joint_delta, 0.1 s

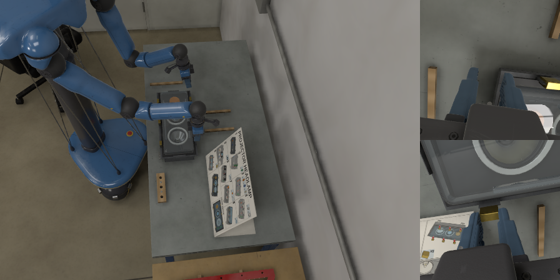R joints -11 45 63 0 -108 165, 665 -100 132, 0 0 -100, -44 90 0, 23. L joints 0 10 116 1 -114 25, 503 216 112, 20 -1 -98, 42 -90 9, 31. Torso joints 680. Base. Camera 934 -941 1587, -12 50 -86, 95 32 6

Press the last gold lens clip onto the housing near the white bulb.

R500500498500502499477 L499501498500499500500 B500500500
